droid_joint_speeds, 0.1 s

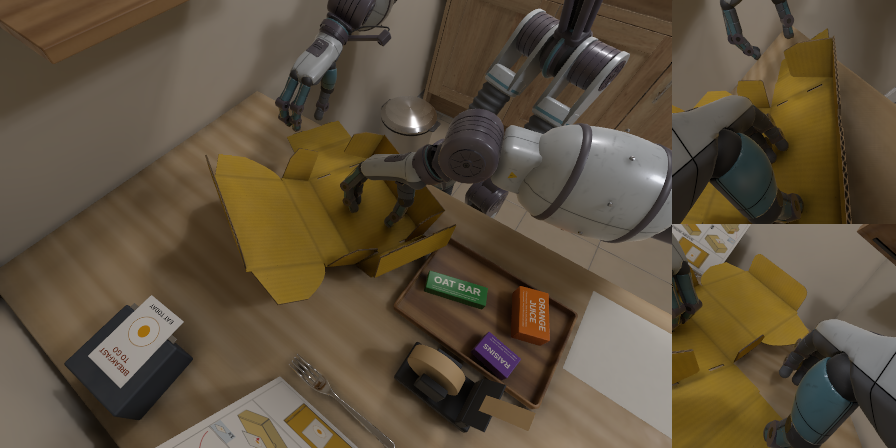R joints 22 38 -23 131 12 -60 29, 582 -150 857, 30 9 -95, 91 26 31, 62, tips 21 17 153, 30 99 155, 6 99 154. L joints 53 52 -56 119 49 -51 -15, 583 117 805, 24 7 -97, -37 93 -3, 59, tips 22 -21 153, 31 -105 155, 6 -97 155. Torso joints 488. Base. Camera 874 421 1381, -30 -46 -84, -84 55 0

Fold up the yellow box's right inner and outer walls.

[-0.02, -0.06, 0.04, 0.01, 0.00, -0.03, -0.07, 0.48, 0.000, 0.000, 0.000, 0.000, 0.000, 0.000, 0.000, 0.000, 0.000, 0.00, 0.00, 0.00, 0.00, 0.00, 0.01, 0.00, 0.54, 0.000, 0.000, 0.000, -0.002, 0.023, -0.005, 0.000, 0.000, 0.000, 0.001, 0.000, 0.000, 0.00]
